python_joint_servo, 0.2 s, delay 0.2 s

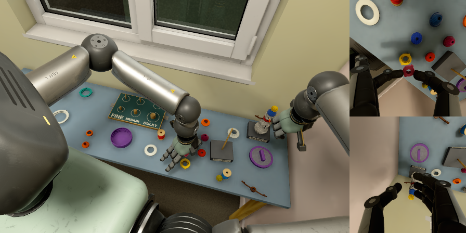R joints 124 64 -122 104 -75 -6 14, 578 -439 255, 35 -15 -93, -35 89 -28, 25, tips 0 -22 145, 23 20 147, 0 20 147, -23 20 147. L joints 93 -9 -106 92 -71 -3 -27, 422 -137 92, 10 -5 -99, 78 -61 11, 19, tips 0 20 129, 23 -92 138, 0 -16 130, -23 -92 138. Torso joints 697. Camera 50 -213 874, 54 20 -82, 40 -91 5
right.servo_j([2.173, 1.115, -2.128, 1.822, -1.310, -0.099, 0.240])
right.gripper.move(0.025)
right.move_thumb(0.000, -0.022, 0.145)
right.move_index(0.023, 0.020, 0.147)
right.move_middle(0.000, 0.020, 0.147)
right.move_ring(-0.023, 0.020, 0.147)
left.servo_j([1.630, -0.160, -1.854, 1.600, -1.244, -0.058, -0.476])
left.gripper.move(0.019)
left.move_thumb(0.000, 0.020, 0.129)
left.move_index(0.023, -0.092, 0.138)
left.move_middle(0.000, -0.016, 0.130)
left.move_ring(-0.023, -0.092, 0.138)
torso.move(0.697)

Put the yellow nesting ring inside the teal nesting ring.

right.servo_j([2.174, 1.115, -2.127, 1.823, -1.311, -0.099, 0.241])
right.gripper.move(0.026)
right.move_thumb(0.000, -0.023, 0.145)
right.move_index(0.023, 0.021, 0.146)
right.move_middle(0.000, 0.021, 0.146)
right.move_ring(-0.023, 0.021, 0.146)
left.servo_j([1.544, -0.243, -1.887, 1.393, -1.254, 0.012, -0.442])
left.gripper.move(0.004)
left.move_thumb(0.000, 0.019, 0.128)
left.move_index(0.023, -0.096, 0.134)
left.move_middle(0.000, -0.013, 0.129)
left.move_ring(-0.023, -0.096, 0.134)
